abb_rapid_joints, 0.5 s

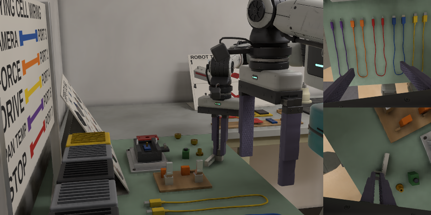R joints 79 64 -86 131 82 -88 7, 340 -242 38, 0 0 -100, 86 -51 0, 11. L joints 103 58 -84 120 -75 101 -107, 373 240 181, 0 0 -100, 17 -99 0, 128. Torso joints 329. Base. Camera 596 852 420, -7 -97 -21, -100 8 -2
T_ROB_R: MoveAbsJ [79.1,63.7,-86.1,130.5,82.4,-88.4,7.4], vmax, fine, tool0;
T_ROB_R: g_MoveTo 10.9;
T_ROB_L: MoveAbsJ [103.3,58.4,-84.3,120.1,-75.3,100.9,-106.7], vmax, fine, tool0;
T_ROB_L: g_MoveTo 128.0;
Set_torso [329.4];
Set_base [0.0,0.0,0.0];

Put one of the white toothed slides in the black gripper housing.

T_ROB_R: MoveAbsJ [91.4,60.9,-79.2,125.8,97.5,-99.1,51.6], vmax, fine, tool0;
T_ROB_R: g_MoveTo 0.0;
T_ROB_L: MoveAbsJ [103.2,58.4,-84.4,120.0,-75.4,100.8,-106.8], vmax, fine, tool0;
